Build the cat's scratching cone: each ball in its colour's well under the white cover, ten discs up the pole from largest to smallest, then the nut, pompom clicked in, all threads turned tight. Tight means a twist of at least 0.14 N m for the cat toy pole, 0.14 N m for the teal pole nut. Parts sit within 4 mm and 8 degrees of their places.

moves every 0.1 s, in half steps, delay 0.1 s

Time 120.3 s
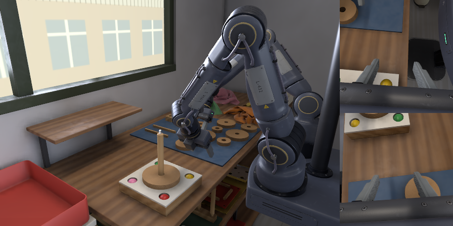C520 R528622523463582456424500564069e607521547 L532617470535582545579499439069e545505411

R538494575500504500500 L541512605
R538496575500506500500 L537514607500502500500
R538496578 L536516608502504501500
R539500577501504498500 L530518609502504501500
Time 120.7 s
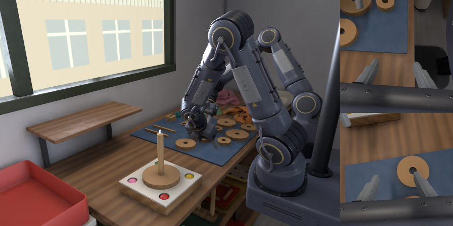C520 R535621539461582457426500567069e616521552 L541620492536582544578499437069e540508425

R539506574501504498500 L523520608502504501500
R542510574500504500500 L517522611
R542516571 L507524607501504498500
R542522571500502500500 L499528608501504498500
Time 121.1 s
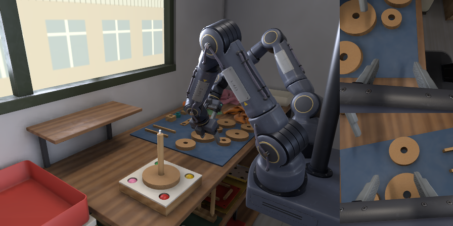C520 R543622554460582459428500569069e621522555 L546624514537582543576500435069e537513443

R540534564 L481534603502504501500
R539544558500502500500 L467538599502504501500
R537552551 L454540592502504501500
R534552546 L448542587502506501500
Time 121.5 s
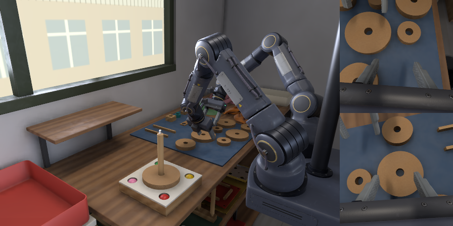C520 R552629568460582459428500570069e624527561 L544631536539582541574499432069e536524461

R528542535 L454536571
R520530526 L464526553501502498500
R511514512 L481512528
L491504508502500501500
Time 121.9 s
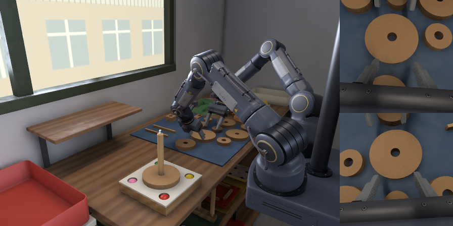C520 R557638576460582459429500570069e625534567 L535638551541582540571499430069e533537473

hold
hold
hold
hold
